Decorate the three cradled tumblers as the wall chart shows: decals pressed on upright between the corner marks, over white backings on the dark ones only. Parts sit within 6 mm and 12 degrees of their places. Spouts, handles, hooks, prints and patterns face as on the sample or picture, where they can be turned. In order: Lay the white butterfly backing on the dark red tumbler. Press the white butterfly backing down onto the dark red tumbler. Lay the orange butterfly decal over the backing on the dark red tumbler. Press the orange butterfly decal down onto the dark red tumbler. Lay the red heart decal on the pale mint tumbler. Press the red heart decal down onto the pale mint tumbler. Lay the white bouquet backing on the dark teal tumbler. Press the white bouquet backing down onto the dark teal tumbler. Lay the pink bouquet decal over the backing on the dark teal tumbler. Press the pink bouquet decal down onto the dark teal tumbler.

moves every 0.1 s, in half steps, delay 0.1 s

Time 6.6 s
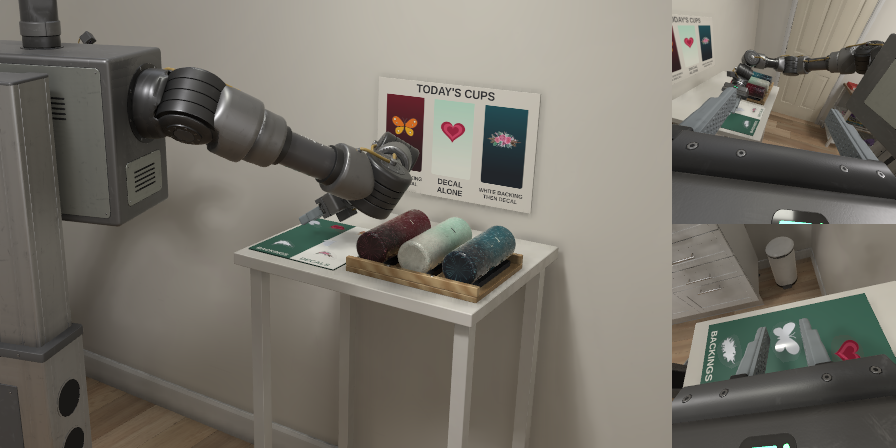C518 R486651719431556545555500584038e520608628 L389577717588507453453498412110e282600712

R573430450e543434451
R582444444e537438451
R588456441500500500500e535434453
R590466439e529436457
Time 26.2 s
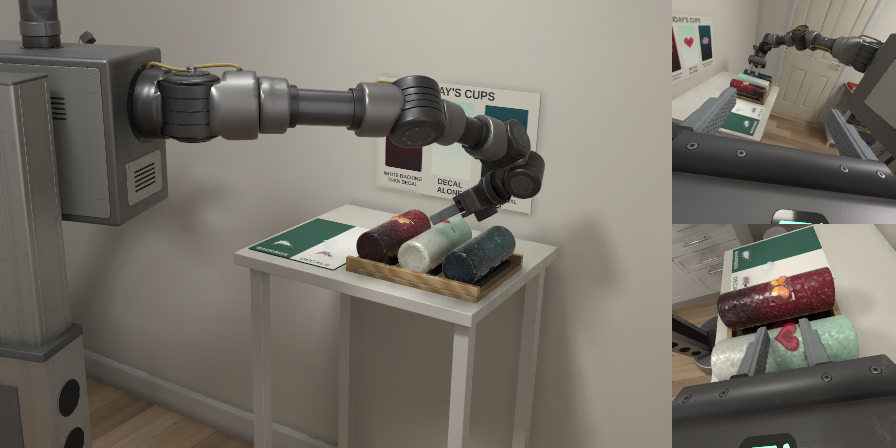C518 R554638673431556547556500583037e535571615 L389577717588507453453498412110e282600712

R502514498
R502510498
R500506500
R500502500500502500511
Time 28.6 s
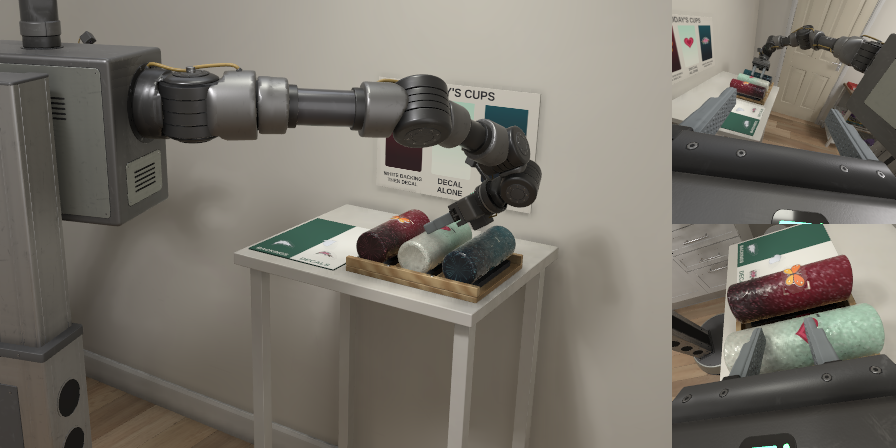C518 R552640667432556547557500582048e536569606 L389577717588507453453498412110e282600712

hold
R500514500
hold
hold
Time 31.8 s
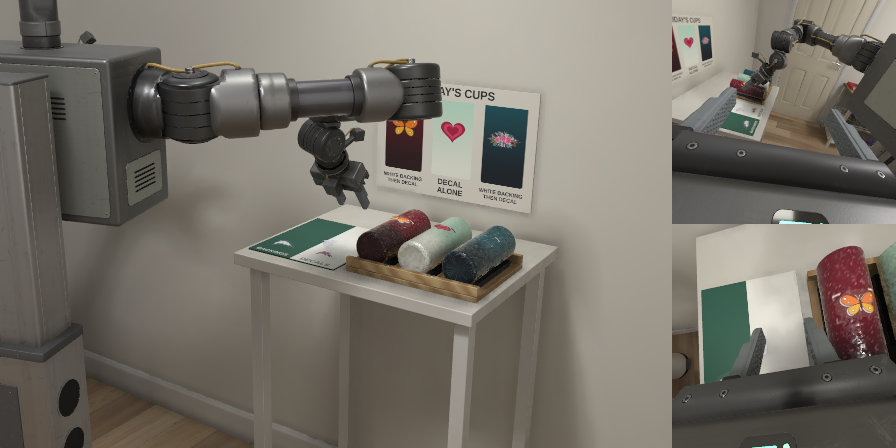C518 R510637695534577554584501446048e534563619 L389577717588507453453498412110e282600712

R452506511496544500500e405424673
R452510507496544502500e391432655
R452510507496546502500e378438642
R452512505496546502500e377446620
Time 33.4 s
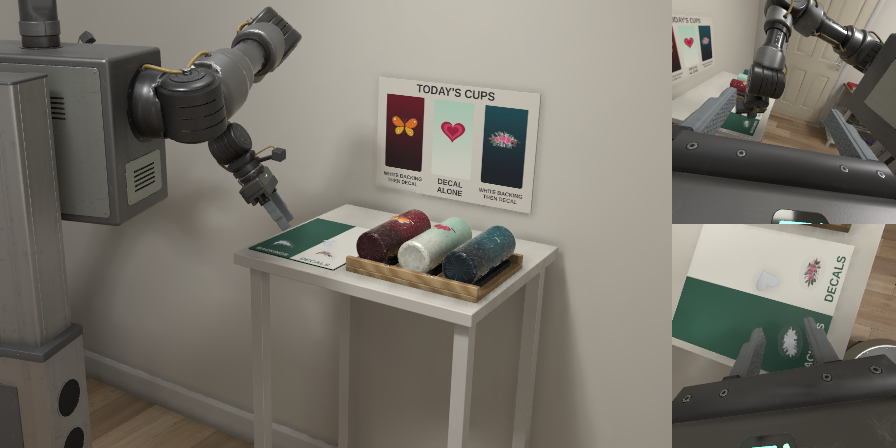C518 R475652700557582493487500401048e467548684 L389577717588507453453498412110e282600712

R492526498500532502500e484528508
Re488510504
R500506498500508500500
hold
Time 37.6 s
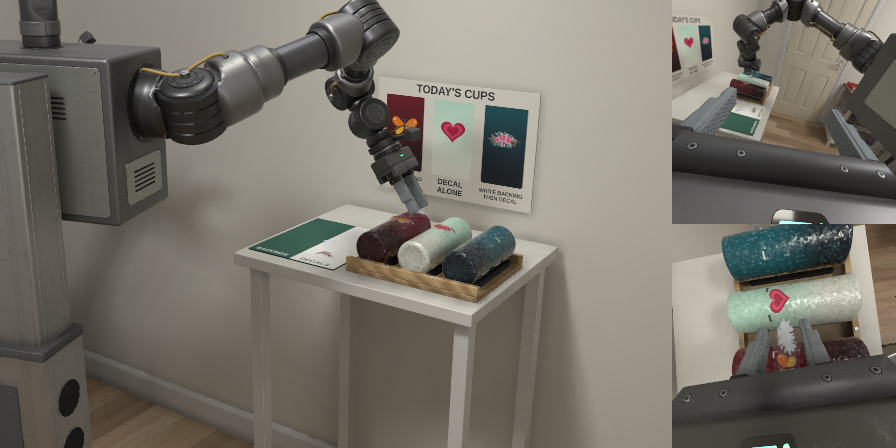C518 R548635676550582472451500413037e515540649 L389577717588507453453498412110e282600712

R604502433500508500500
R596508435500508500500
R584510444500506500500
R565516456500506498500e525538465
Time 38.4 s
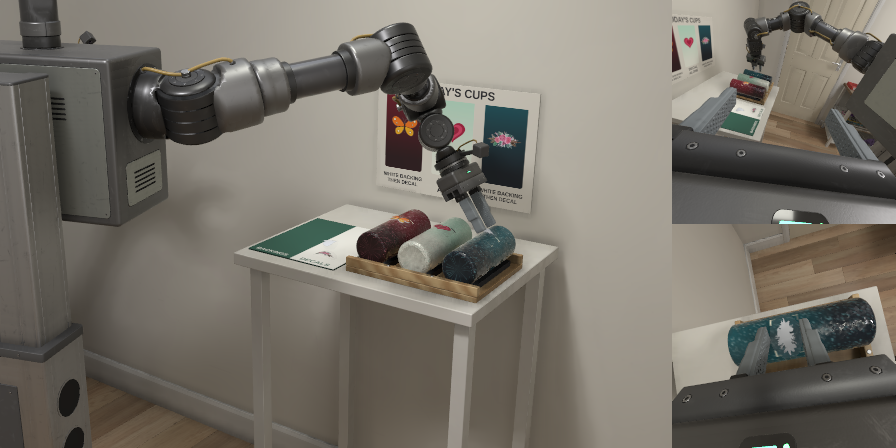C518 R578638657547582468444500417037e528550632 L389577717588507453453498412110e282600712

hold
hold
hold
R500506500
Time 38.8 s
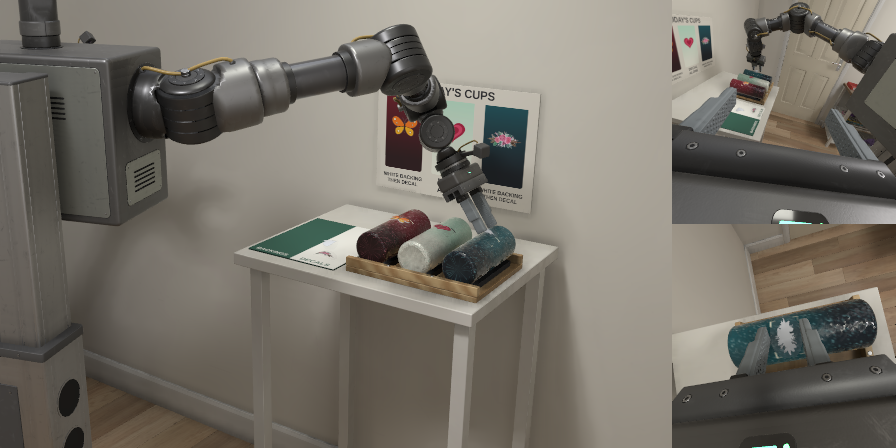C518 R578638657547582468444500417037e528551631 L389577717588507453453498412110e282600712

R500512498
R500514498e504516496
R502510498e506520494
R502506498e504512494
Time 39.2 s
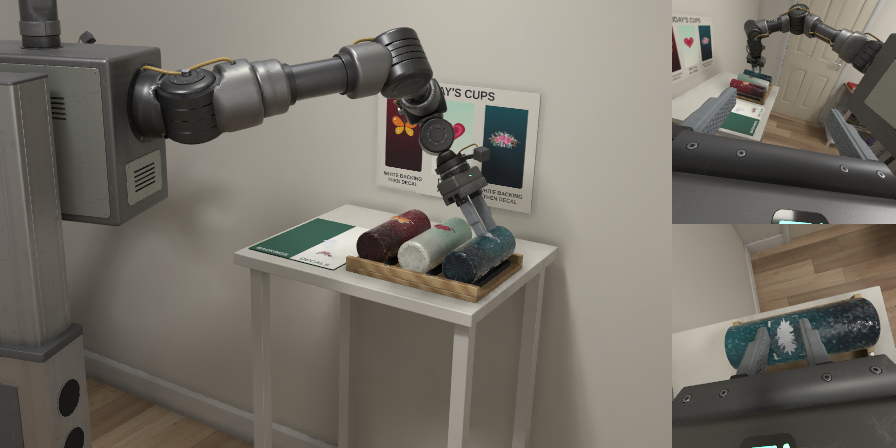C518 R578640657547582468444500417037e528552631 L389577717588507453453498412110e282600712

R500504498500500500511
hold
hold
hold
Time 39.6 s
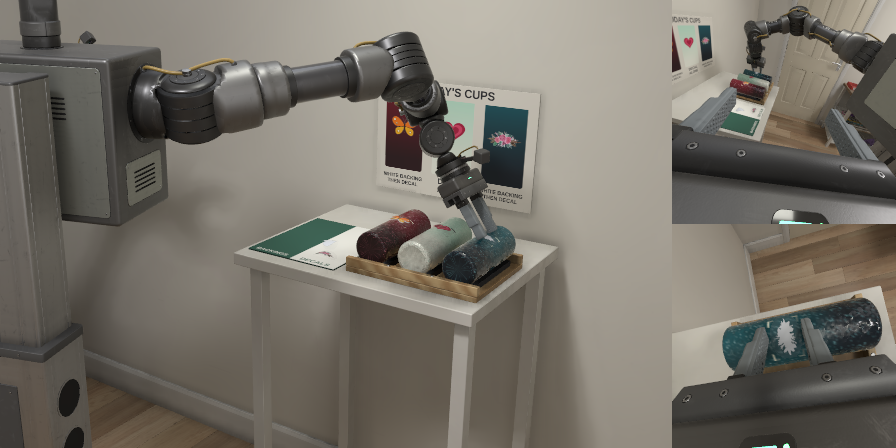C518 R578641657547582468444500417048e529554631 L389577717588507453453498412110e282600712

hold
hold
hold
hold
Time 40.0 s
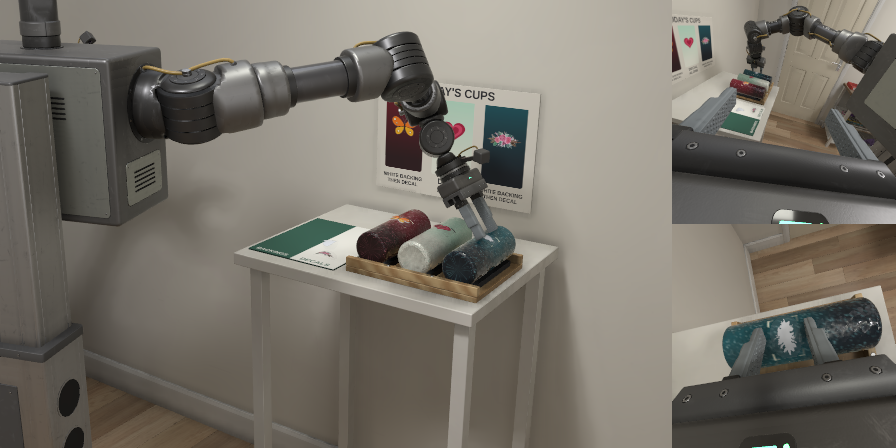C518 R578641657547582468444500417048e529554631 L389577717588507453453498412110e282600712

hold
R498492498
R496486492
R485486476
R479494463
R481502467
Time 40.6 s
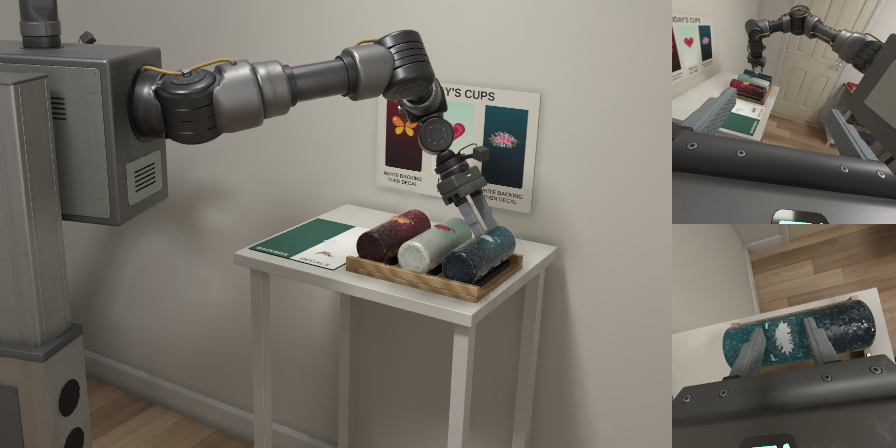C518 R577639655548582468444500417048e530552628 L389577717588507453453498412110e282600712

R491506482
R498510496
R500514502
R500514502
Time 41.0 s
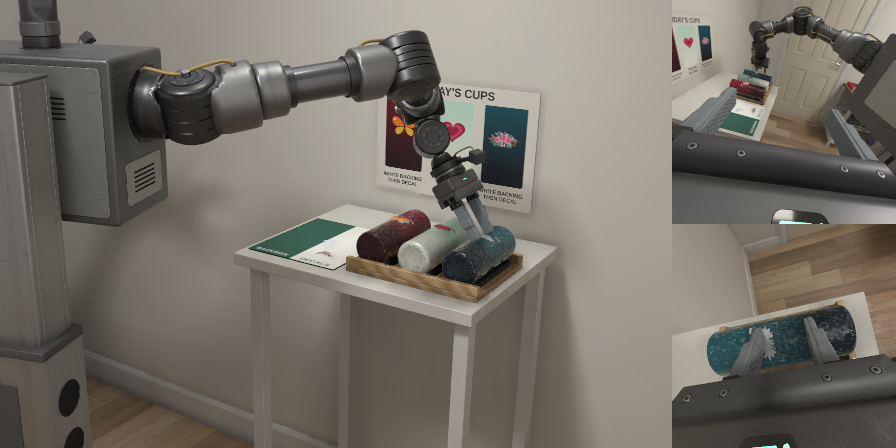C518 R575640651547582468444500417048e531552624 L389577716588507453453498412110e282600712

R498514500
hold
R500514500
R500514500
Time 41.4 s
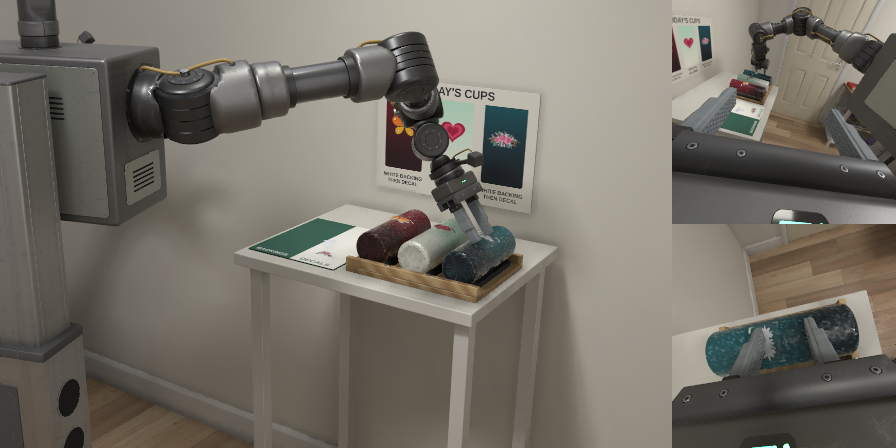C518 R575641651549581468443501418049e531553624 L388576716588507453453498412110e282600712

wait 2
R500500500
R500488504
R501480520500500504500
R495476542502500504500
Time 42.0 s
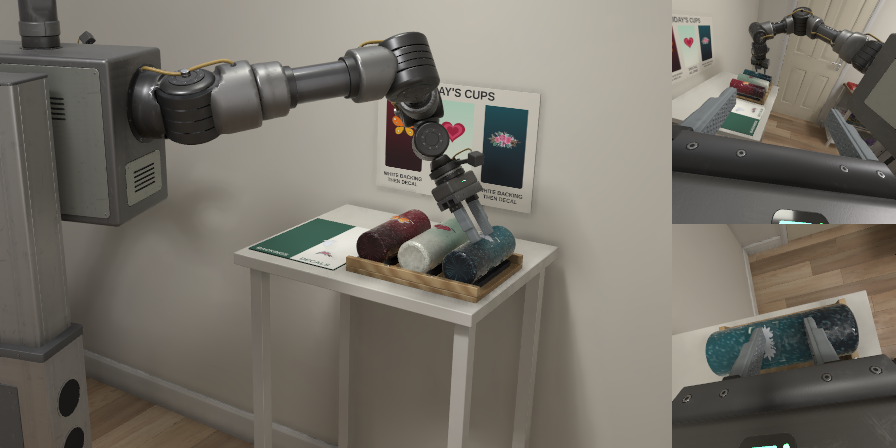C518 R575641651548582468444500417048e531553624 L389577717588507453453498412110e282600712

R474478563502500504500
R450480575e470484567
R424486574502500504500e466472565
R406492565e466470557
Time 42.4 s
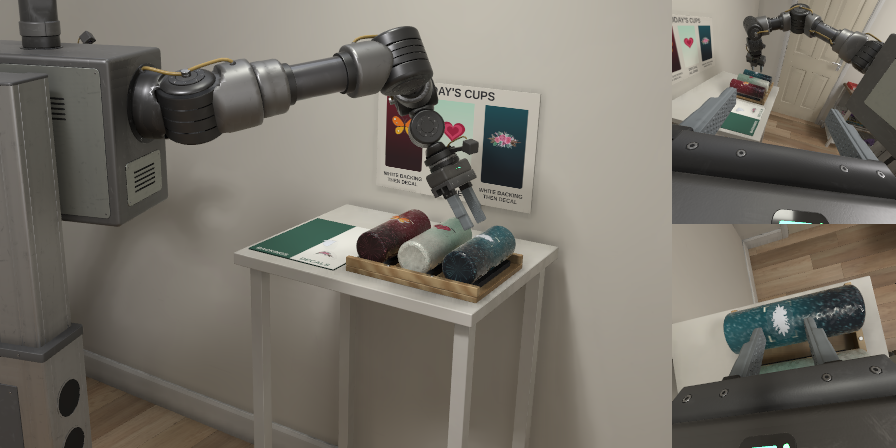C518 R571636662546583469444500417048e528551633 L389576716588507453453498412110e282600712

R394498553502500504500e466472553
R389502545502500504500e465478551
R387506537502500504500e463480551
R385510535502500504500e459478551
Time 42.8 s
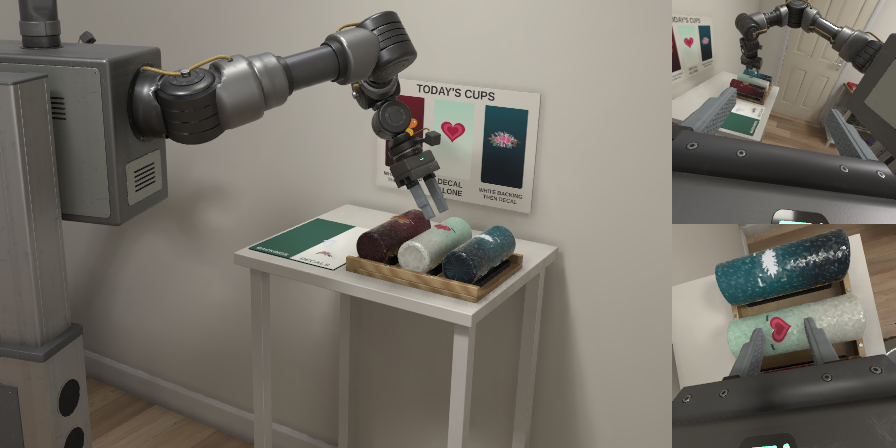C518 R552635673545584470444500417048e521545643 L389577717588507453453498412110e282600712

R387514531502500504500e456480553
R385518529502500504500e450480556
R385524525502500504500e448488558
R387528521502500504500e450498556
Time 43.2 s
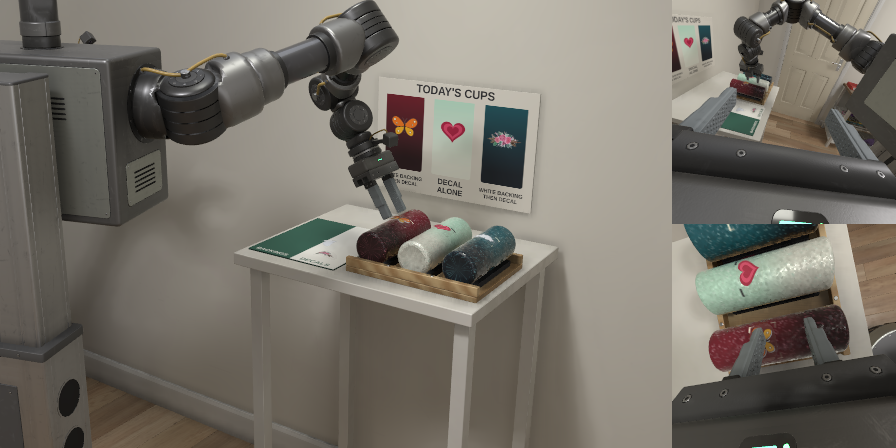C518 R530638679543586471444500417048e512542653 L389577717588507453453498412110e282600712

R389536519502500506500
R392544517
R404554515502500504500
R422560510502500504500
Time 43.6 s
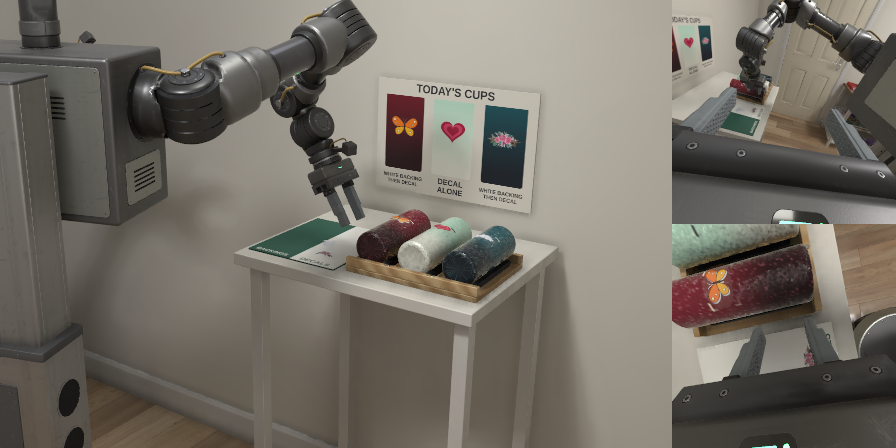C518 R508644682541587473444500417048e503543664 L389577717588507453453498412110e282600712

R450558507502500504500
R474548505502500504500
R492530502
hold
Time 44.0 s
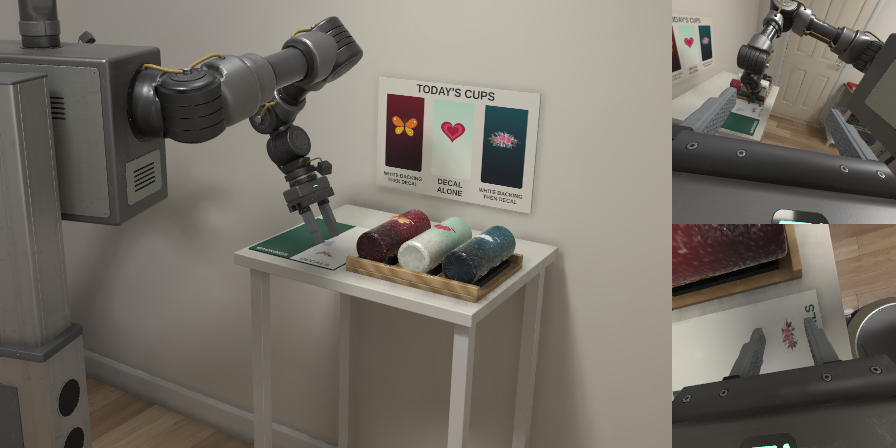C518 R497655684539588473444500417048e498552670 L389577717588507453453498412110e282600712

hold
hold
R500510498
R502520500
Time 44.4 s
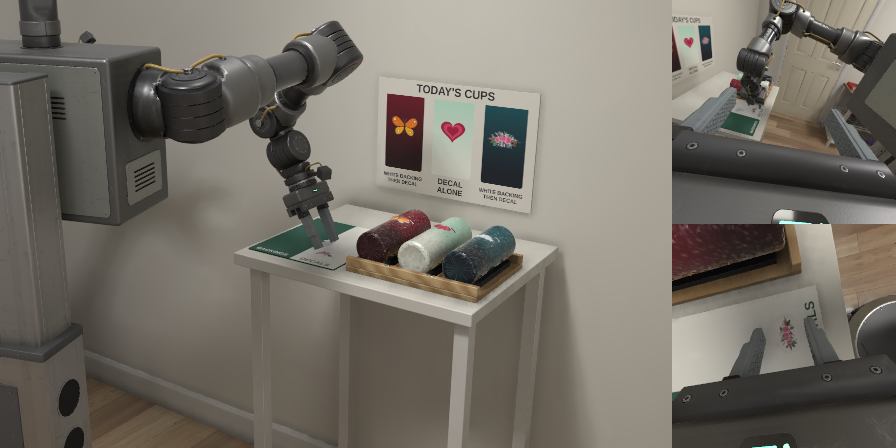C518 R497657684539588474444500417048e498553670 L389577717588507453453498412110e282600712

R502524498
R500520500e496508504
R500512500
R500506500
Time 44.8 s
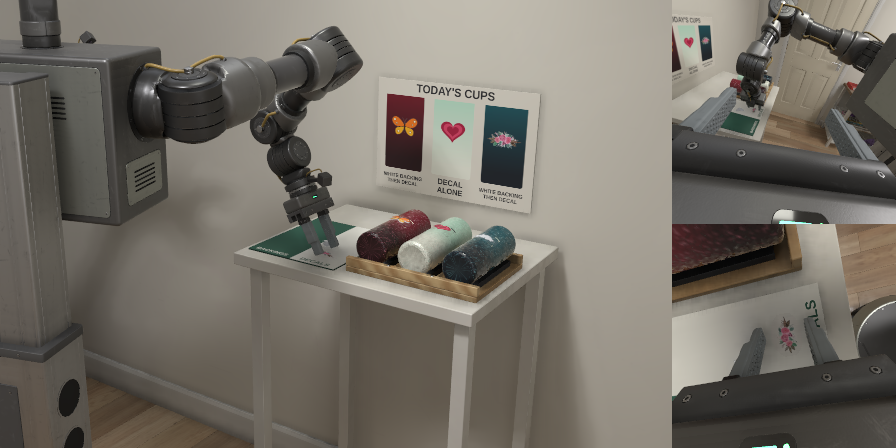C518 R497661684539588474444500417048e497556671 L389577717588507453453498412110e282600712

hold
hold
R500500500500500500487
hold
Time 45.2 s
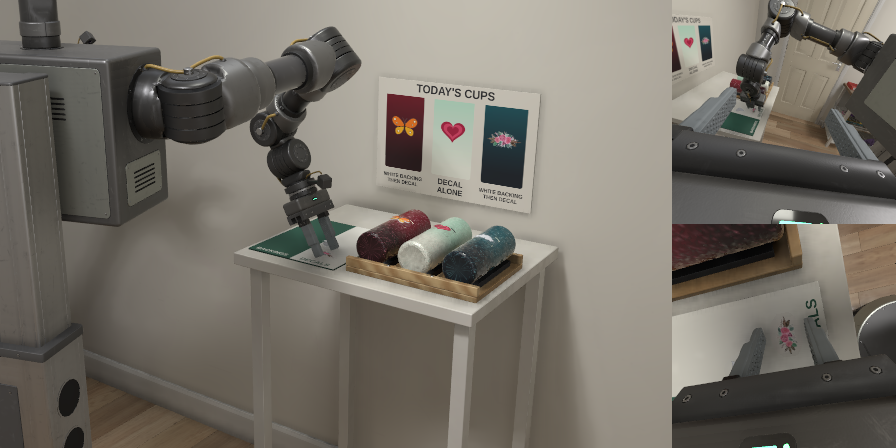C518 R497661684539588474444500417048e497556671 L389577717588507453453498412110e282600712

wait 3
R500500500500500500497
hold
hold
R504478498
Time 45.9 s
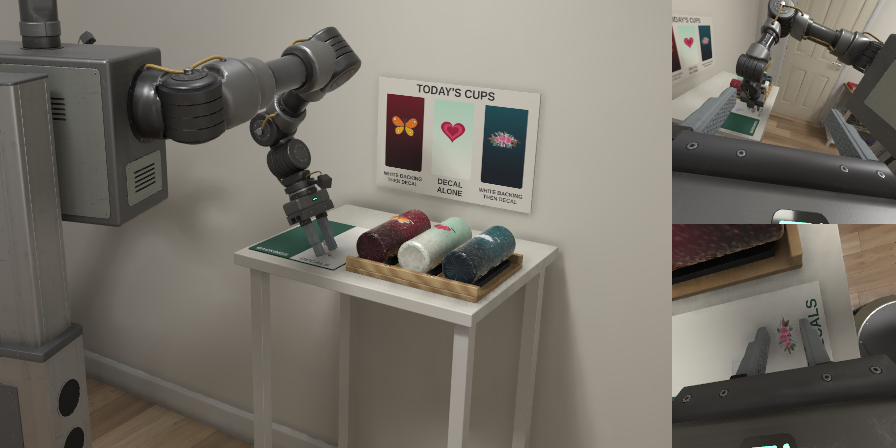C518 R497661684539588474444500417037e497556671 L389577717588507453453498412110e282600712

R510452496
R526426491
R544416483
R567416476
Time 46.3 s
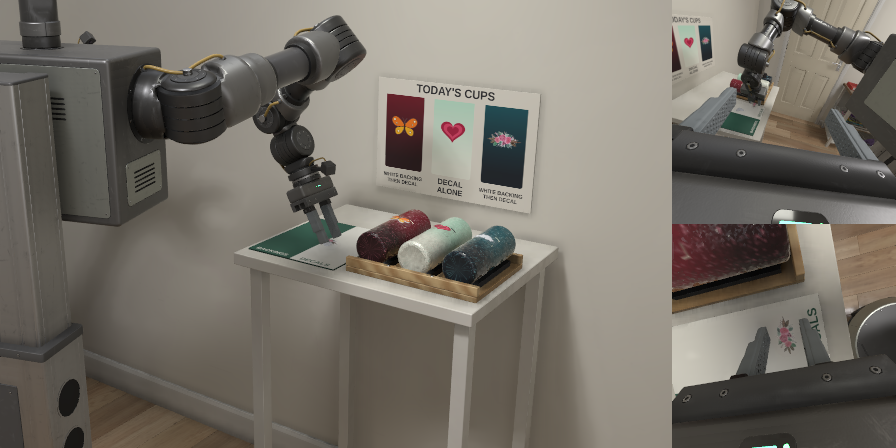C518 R500652683539588474444500417037e499550668 L389577717588507453453498412110e282600712

R587424469e550440433
R601438465e552452428
R607448463e552462424
R611458463e550476427
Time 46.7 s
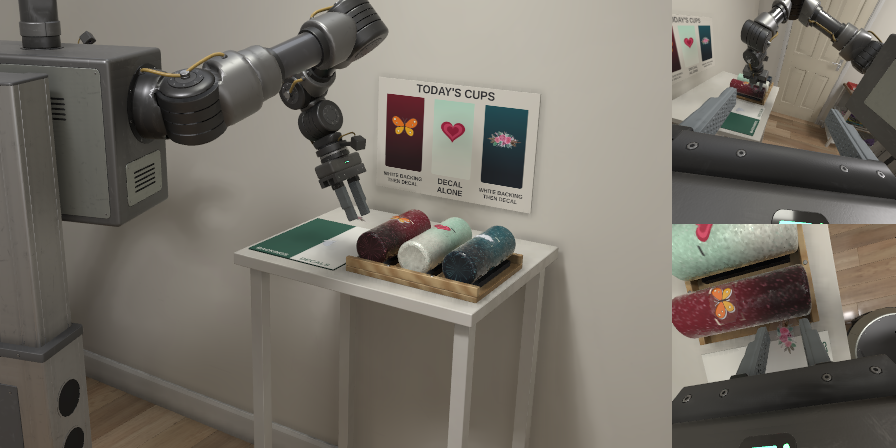C518 R517638677539588474444500417037e509539656 L389577717588507453453498412110e282600712

R611466463e546484429
R613474461e542492433
R617480461
R617488461
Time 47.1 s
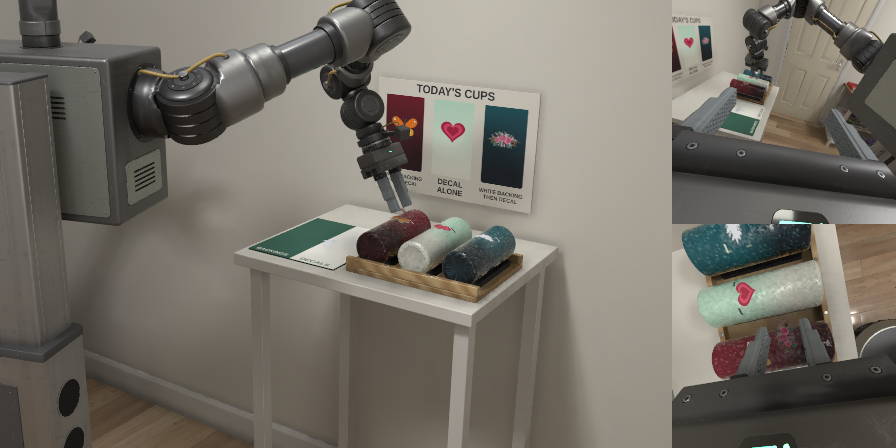C518 R538632670538588474444500417037e518535642 L389577717588507453453498412110e282600712

R617494461
R615500461
R613508461
R607518463
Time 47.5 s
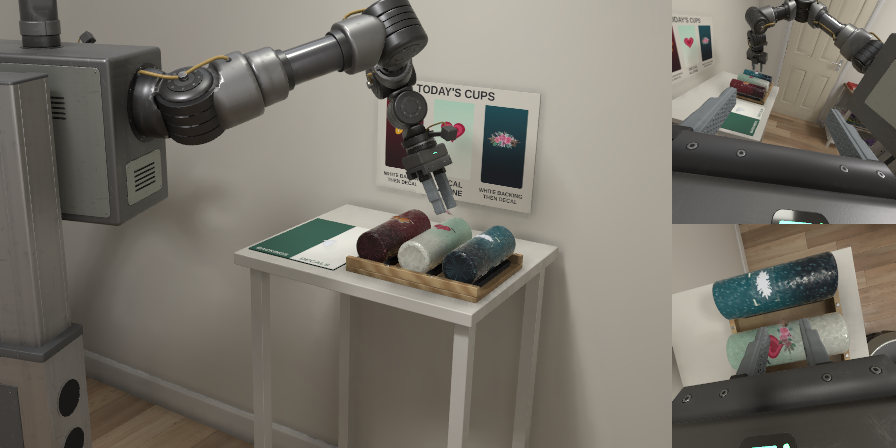C518 R560631663538589474444500417037e525538631 L389577717588507453453498412110e282600712

R593528469
R565534480e514544490
R540536487e512544494
R518524495e508532496
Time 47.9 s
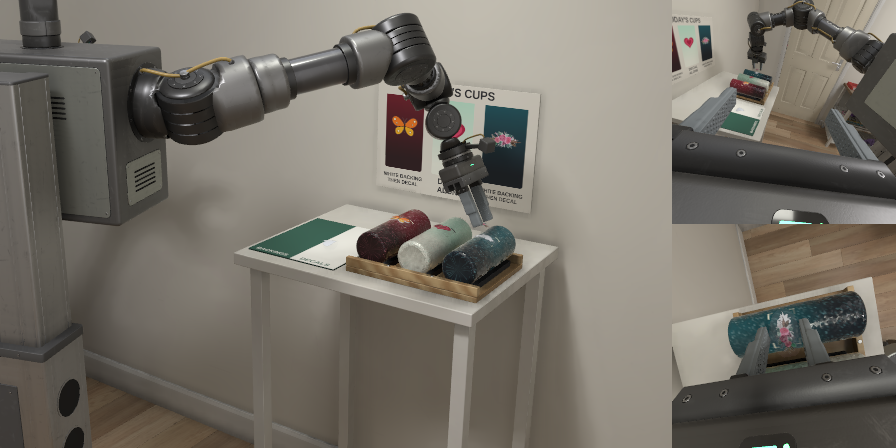C518 R577636658538588474444499417037e529546627 L389577717588507453453498412110e282600712

R506510500
hold
hold
hold
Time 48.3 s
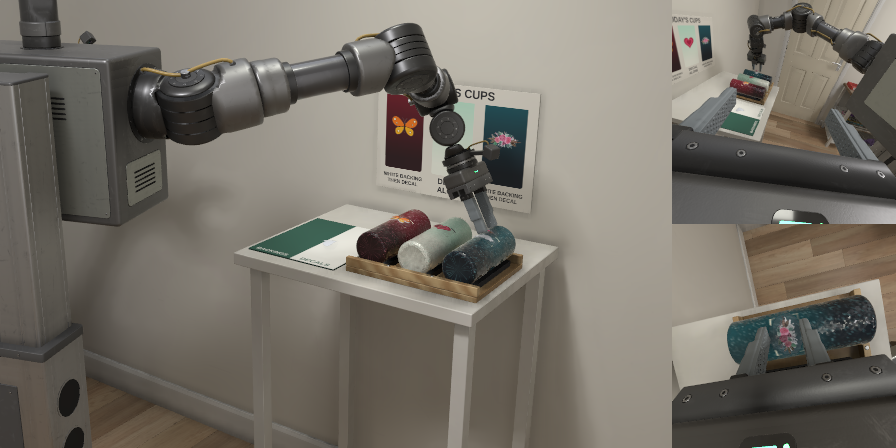C518 R578638657539588474444500417037e530550627 L389577717588507453453498412110e282600712

R500506498500502500500
R500512498
R500514498e504518496
R500508498
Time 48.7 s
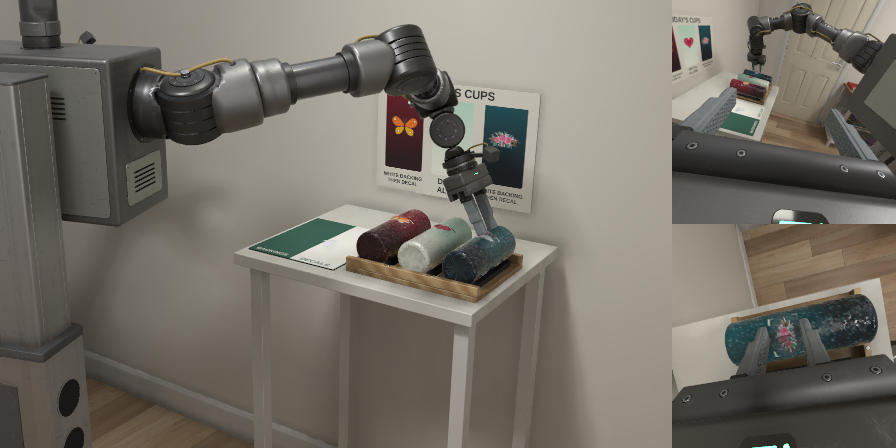C518 R578640657539588473443500418037e530550627 L389577717588507453453498412110e282600712

R500504498
R500502500500500500511
hold
hold
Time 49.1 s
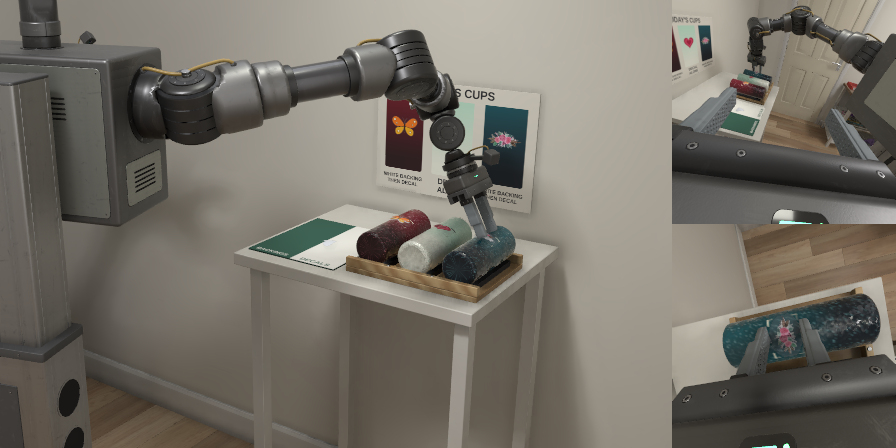C518 R578641657539588473443500418040e530552626 L389577717588507453453498412110e282600712

hold
hold
hold
hold
R498492496
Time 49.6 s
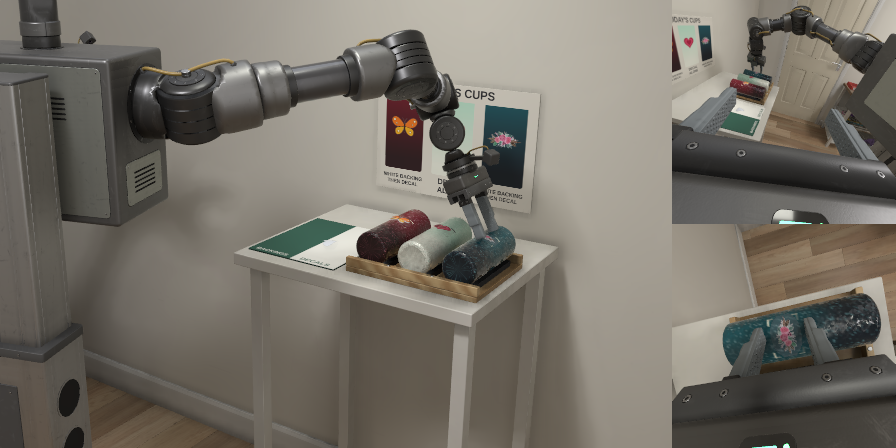C518 R578641657539588473443500418048e530552627 L389577717588507453453498412110e282600712

R494486490
R487488474
R481494463
R483502466
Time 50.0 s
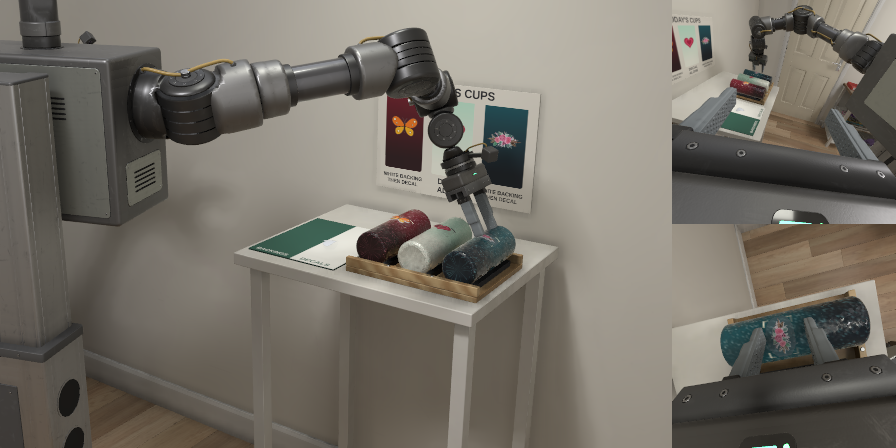C518 R577639654539588473443500418048e531551624 L389577717588507453453498412110e282600712

R491506482
R498512496
R500514500
R500514500
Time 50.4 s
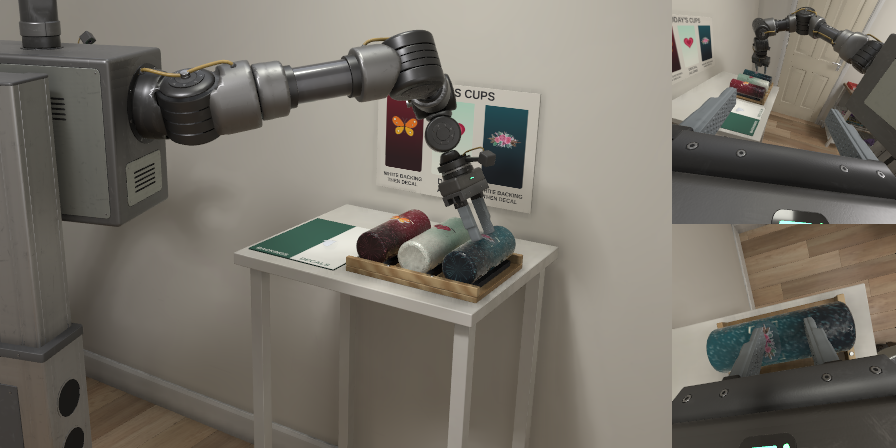C518 R575640651539588473443500418048e533551619 L389577717588507453453498412110e282600712

R500514498
R500516498
hold
hold
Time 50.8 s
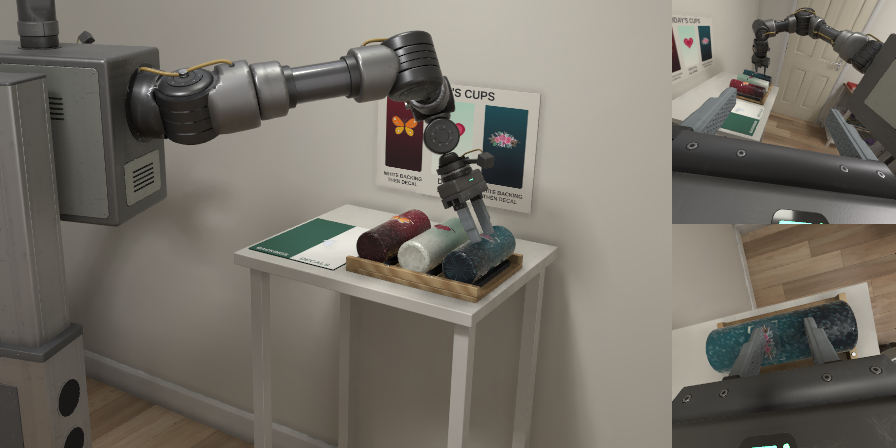C518 R575641651540588474443502418049e533552619 L388576716588507453453498412110e282600712

R500500498
R500482498
R500442500
R498402502500500502540e492442490
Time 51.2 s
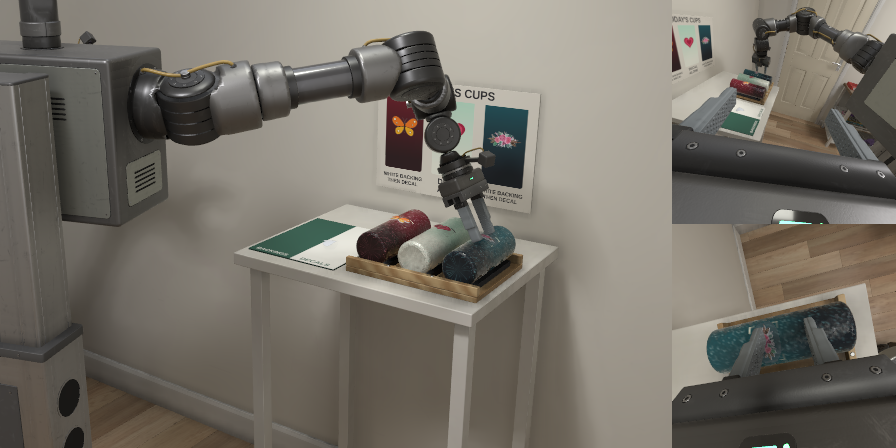C518 R575639651539588473443500418048e533552618 L389577717588507453453498412110e282600712

R496388500500500500540e486426494
R498420500500500500540e486440498
R500464498498500500540e492472502
R504496500498500500529e496492502
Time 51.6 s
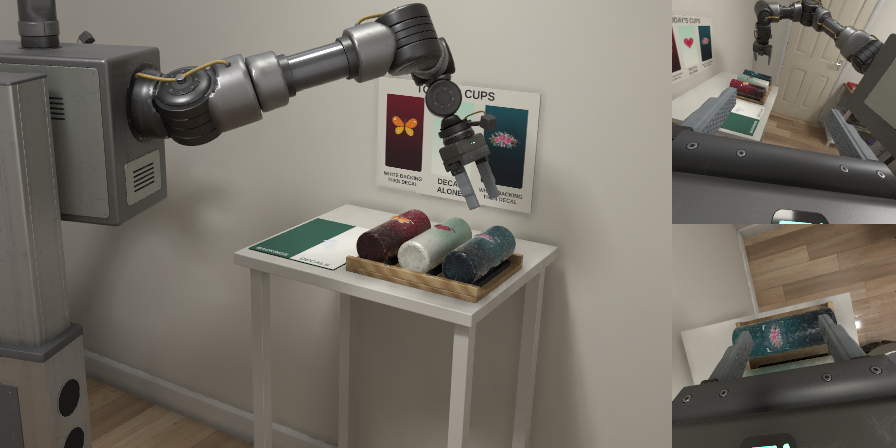C518 R575622651539588474443501418088e531541616 L388576716588507453453498412110e282600712

hold
hold
hold
hold
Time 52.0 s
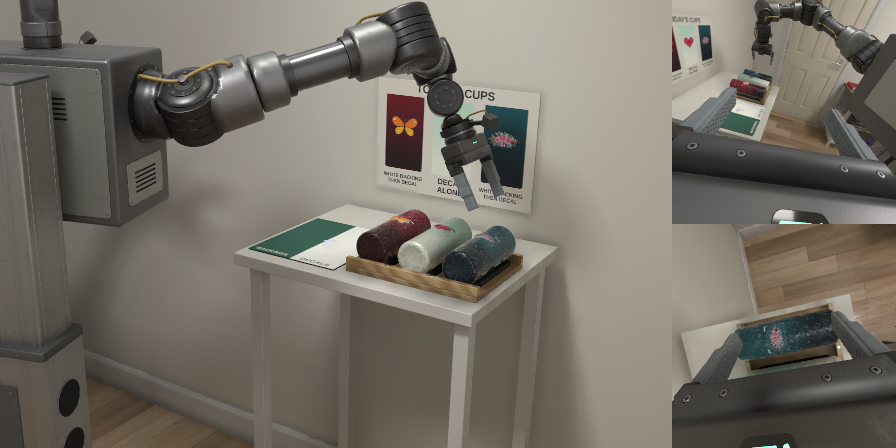C518 R575622651539588473443500418110e530540617 L389577717588507453453498412110e282600712

hold
hold
hold
hold
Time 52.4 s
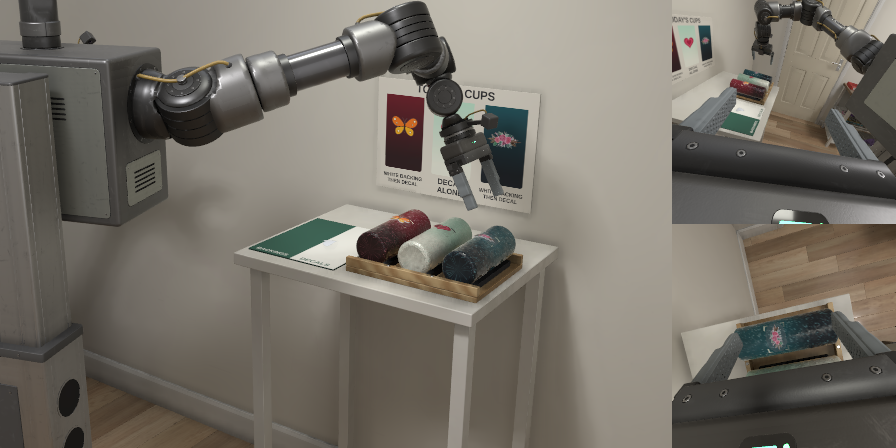C518 R575622651539588473443500418110e530540617 L389577717588507453453498412110e282600712

hold
hold
hold
hold
hold
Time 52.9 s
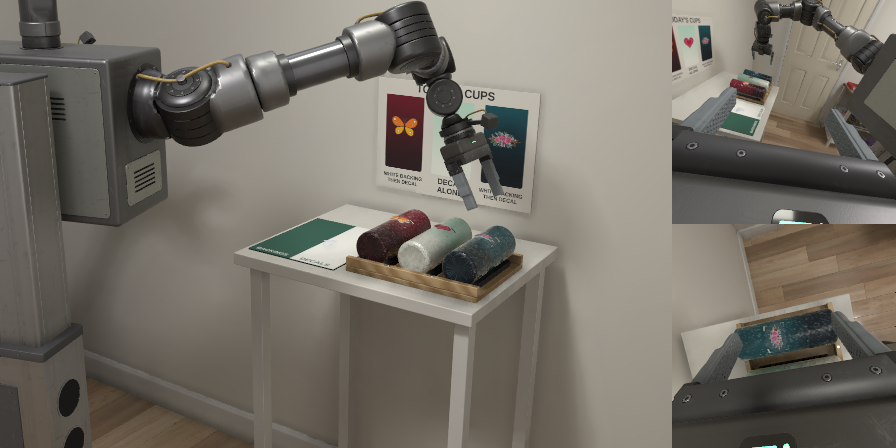C518 R575622651539588473443500418110e530540617 L389577717588507453453498412110e282600712

hold
hold
hold
hold
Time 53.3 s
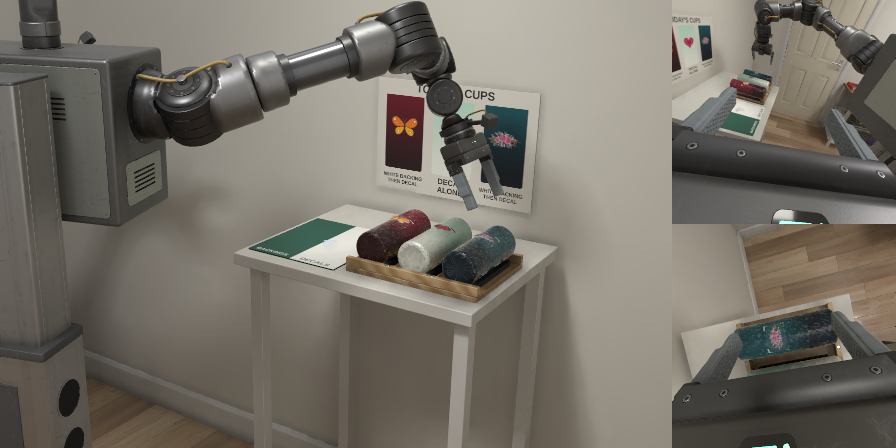C518 R575622651539588473443500418110e530540617 L389577717588507453453498412110e282600712

done
